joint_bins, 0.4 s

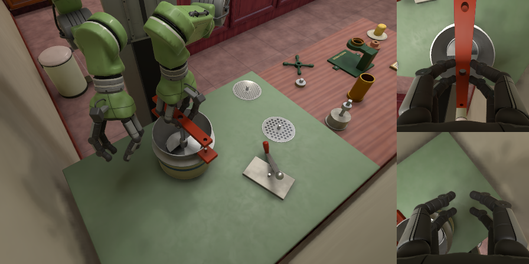R joints -11 -54 68 105 22 -115 158, 411 -209 219, 44 -21 -88, -41 -91 1, 26, tips 18 -21 146, 18 21 146, -18 21 147, -18 -21 146. L joints -40 -31 83 62 116 153 -96, 356 -36 206, 0 0 -100, 31 -95 0, 22, tips 18 19 146, 18 -19 146, -18 -19 146, -18 19 146. Torso joints 794. Base. Camera 778 -152 707, -56 22 -80, 40 92 -3

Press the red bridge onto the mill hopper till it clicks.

128 128 128 128 128 128 128 52 128 128 128 128 128 128 128 128 128 128 128 128 128 131 112 140 136 117 139 14 128 128 128 128 128 128 128 128 128 128 128 128 128 128 128 128
